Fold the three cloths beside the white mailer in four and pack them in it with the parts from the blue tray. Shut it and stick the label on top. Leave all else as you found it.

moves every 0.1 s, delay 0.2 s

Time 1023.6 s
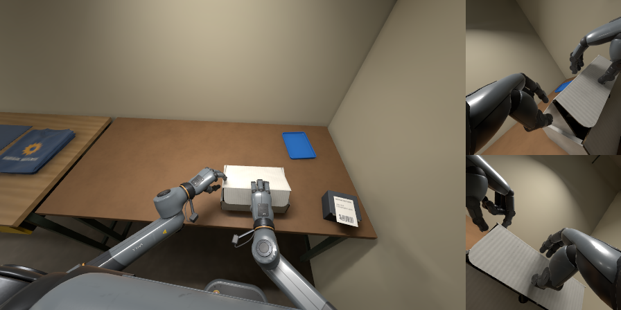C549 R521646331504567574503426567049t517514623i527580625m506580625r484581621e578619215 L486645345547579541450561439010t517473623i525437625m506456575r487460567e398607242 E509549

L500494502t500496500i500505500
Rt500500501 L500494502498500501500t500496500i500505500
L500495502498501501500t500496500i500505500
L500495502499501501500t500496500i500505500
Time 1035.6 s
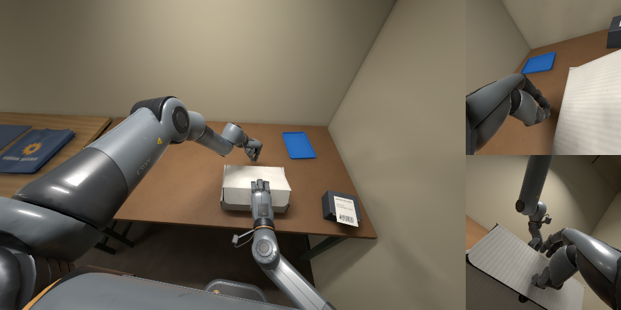C549 R520646331503567574503426567049t517514624i527580625m506580625r484581621e578619214 L525657385509599489422501437000t515463623i524452624m506456569r487459562e463553320 E509549

Rt500500499 L501506501
L501507500
L500506500500501501500
L500505500
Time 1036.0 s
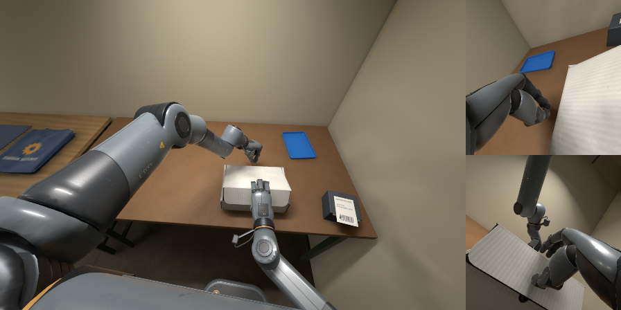C549 R520646331503567574503426567049t517514623i527580625m506580625r484581621e578619214 L526660385509599489422500437000t515463623i524452624m506456569r487459562e464556320 E509549

L500506501
L500506500
L500506500
Rt501500501 L500506499e497508499
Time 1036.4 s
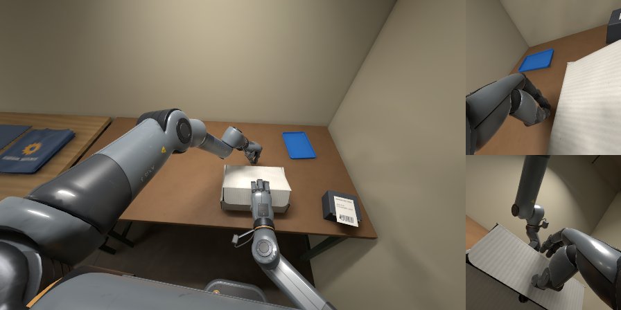C549 R521646331504567574503426567050t517513623i527580625m506580625r484581621e578619214 L526662386508599489422500438000t515463623i524452624m506456569r487459562e463560319 E509549

L500506499e496509499
L500505500e498508499
L501506499e500507498
L501506499e500507499
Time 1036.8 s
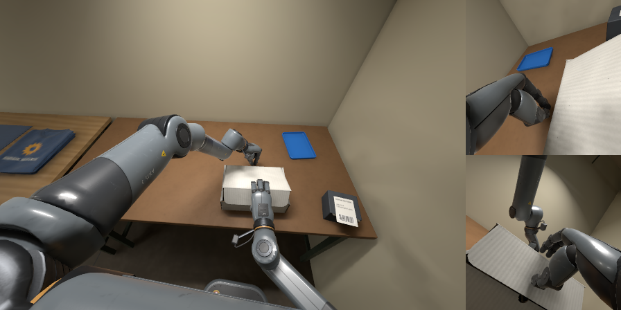C549 R521646331504567574503426567050t517513624i527580625m506580625r484581621e578619215 L525665385508599489422500438000t515463623i524452624m506456569r487459562e462563319 E509549

L500506499e499507499
hold
hold
Rt500501500
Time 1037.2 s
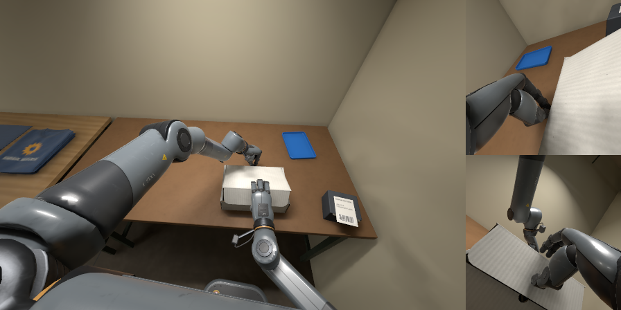C549 R521647331504567574503426567050t517513624i527580625m506580625r484581621e578619214 L526667385508599489422500438000t515463623i524452624m506456569r487459562e462566318 E509549

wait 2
Rt500501499 L500501500
L500501498
L500500497
L500499498e494500501
L500500498i500499500
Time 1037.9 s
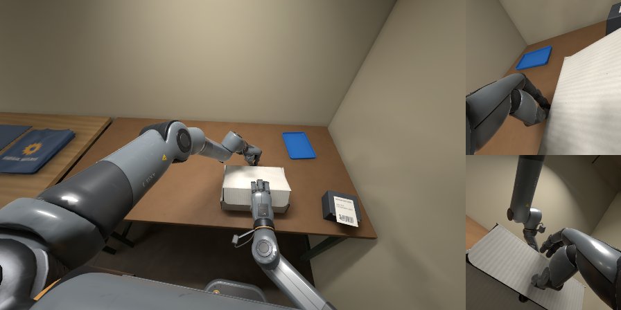C549 R520647331503567574503426567050t517513623i527580625m506580625r484581621e578619214 L526667384508599489422500438000t515463623i524452624m506456569r487459562e461565318 E509549

L499501498
R500500500 L500500500
Rt500502501
hold
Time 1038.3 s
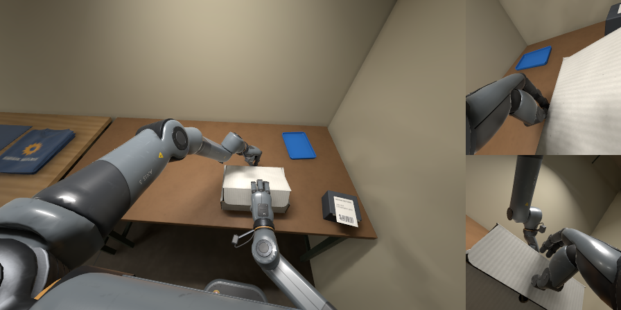C549 R520647331503567574503426567050t517513623i527580625m506580625r484581621e578619214 L525667384508599489422500438000t515462623i524452624m506456569r487459562e460566319 E509549

Li500498500
Li500498500
Li500498500
Li500498500
R500500502 L500501501i500498500
R500500503 Li500498500
R500500504 Li500498500
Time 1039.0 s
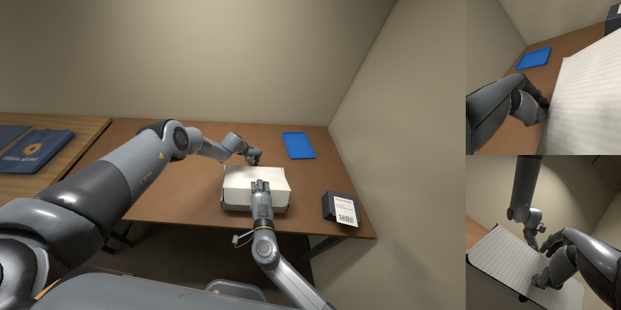C549 R520647331503567574503426567050t517514624i527580625m506580625r484581621e578619214 L526667384508599489422500438000t515462623i524452624m506456569r487459562e461566319 E509549

R500500504 L499500500i500498500
R500499504t500502499 Li500498500
R500499504 Lt500498499i500498500
R500499504 Li500498500
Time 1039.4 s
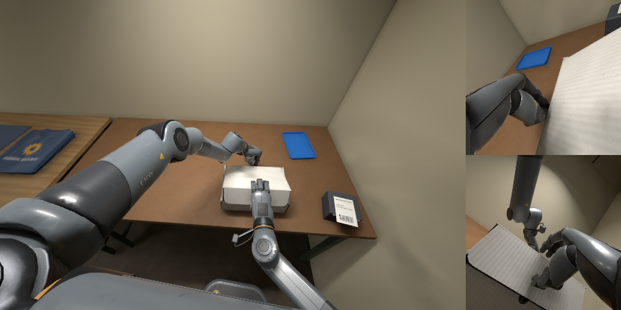C549 R520647332503568574503426567051t517513624i527580625m506580625r484581621e578619215 L525667384508599489422500438000t515462623i524452624m506456569r487459562e460566319 E509549

Li500498500
R501500504t500503500 Li500498500
R501500504 Li500498500
R500500504t500504500 Li500498500
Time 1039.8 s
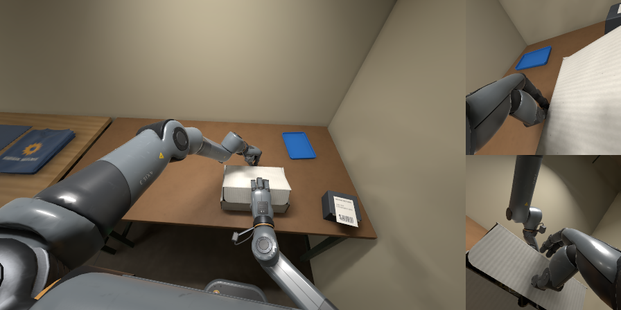C549 R520646333503568574503426567051t516512623i527580625m506580625r484581621e577620216 L525667384508599489422500438000t514462622i524452624m506456569r487459562e460566319 E509549

R500500504 Li500498500
Rt501504500 Li500498500
Li500498500
Li500498500
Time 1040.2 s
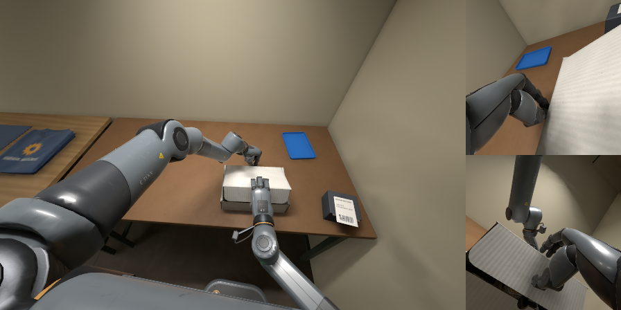C549 R521646334503567574503426567050t516513623i527580625m506580625r484581621e577620217 L525667384508599489422500438000t514462622i524452624m506456569r487459562e460566319 E509549

Li500498500
Li500498500
R500501503t501504501 Li500498500
R500501504 Lt501497499i500498500
R500502505 Li500498500
R500502505 Li500498500
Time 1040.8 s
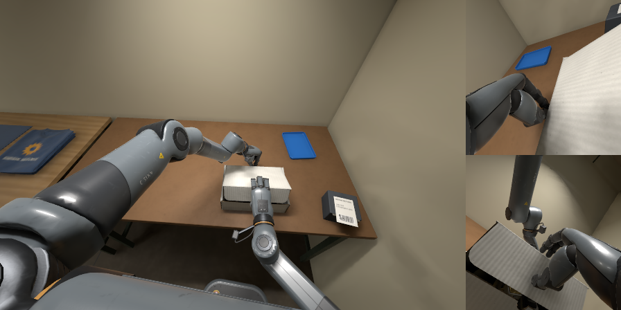C549 R521646334504567574503426567050t517514624i527580625m506580625r484581621e577620217 L525667384508599489422500438000t514462622i524452624m506456569r487459562e460566319 E509549

R500503504
R500504503
R500505502t501502499
R500505502t501500499
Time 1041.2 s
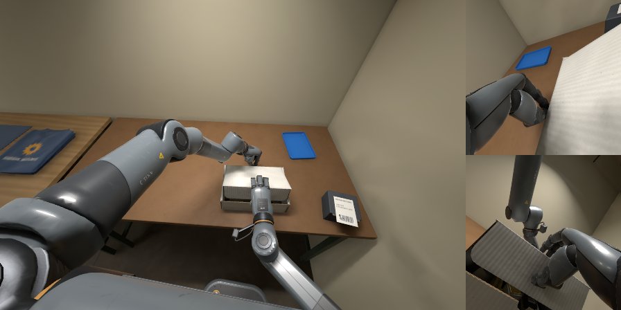C549 R521647335504567574503426567048t517515624i527580625m506580625r484581621e577620218 L525667384508599489422500438000t514462622i524452624m506456569r487459562e460566319 E509549

R500505502
R500505502t500499500 Lt502498500
R500505502t500499500
R500505501t500499501
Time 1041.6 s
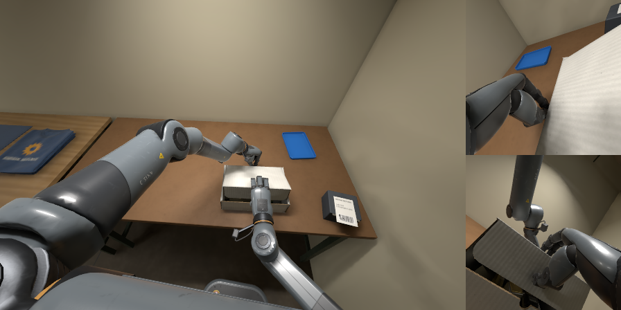C549 R521648336504567574503426567048t517516623i527580625m506580625r484581621e577620219 L525667384508599489422500438000t514462622i524452624m506456569r487459562e460566319 E509549

R500505501t500498501
R500505501
R500506501
R500506501
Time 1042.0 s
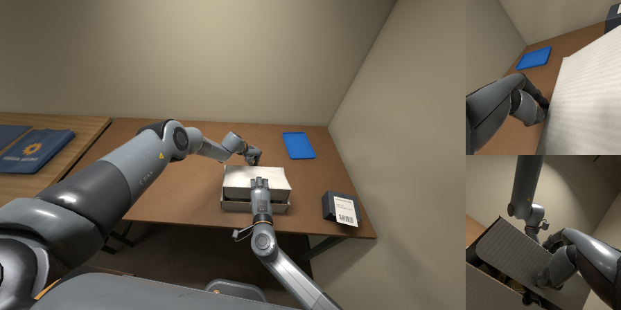C549 R521650336503567574503426567050t517513624i527580625m506580625r484581621e577620219 L525667384508599489422500438000t514462623i524452624m506456569r487459562e460566319 E509549

R500505501
R500504501t500501500
Rt500502500
hold
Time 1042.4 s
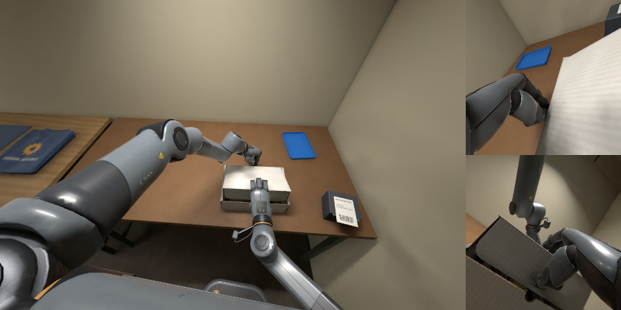C549 R521652336504567574503426567051t517512624i527580625m506580625r484581621e577620220 L525667384508599489422500438000t514462623i524452624m506456569r487459562e460566319 E509549

hold
R501503501499500500500
R501504501497500500500
R500505501494500500500t501503500
R500505500492500500500
